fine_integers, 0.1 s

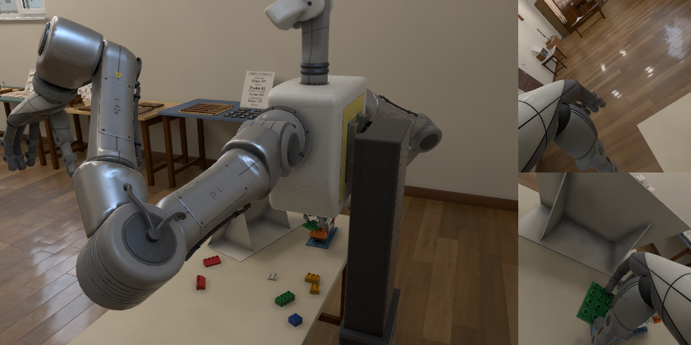R 200 -529 124, 0 0 -100, 85 -53 0, 28, tips 15 20 123, 17 81 124, 7 48 68, -11 46 60. L 402 449 667, 0 0 -100, -100 0 0, 104, tips 9 10 133, 25 -112 135, 6 -113 135, -11 -113 131. Base. Camera -241 974 917, 38 -86 -34, -92 -40 -2
20010,-52947,12380,-27473,-15178,58,2794,1467,2036,12273,1692,8071,12445,676,4830,6772,-1067,4556,6038,40164,44946,66692,-22214,22212,-52,10370,876,998,13307,2487,-11244,13485,648,-11262,13530,-1133,-11320,13130,0,0,0

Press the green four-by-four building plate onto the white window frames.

19638,-55446,12698,-26721,-16476,68,1300,1445,2428,12273,1746,7727,12430,674,4832,6764,-1063,4483,6080,40178,44950,66679,-22210,22209,-36,10370,876,998,13307,2488,-11245,13485,649,-11258,13531,-1132,-11319,13130,1,1,3
